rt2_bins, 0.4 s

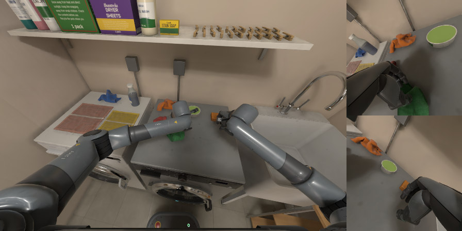R 560 -273 958, 0 1 -100, 100 -8 0, 28, tips 17 24 124, 26 69 125, 6 69 125, -15 69 121. L 581 -18 907, -18 -10 -98, -85 -49 21, 29, tips 17 -23 124, 26 -69 125, 6 -70 124, -15 -70 121. Base. Head 0 46. Camera 131 0 1478, 70 0 -72, 0 -100 0

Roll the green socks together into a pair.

0 128 128 128 128 128 128 180 128 128 128 128 128 128 128 128 128 128 128 128 129 139 143 129 123 115 147 128 134 128 129 121 128 128 121 128 127 122 128 128 128 128 128 128
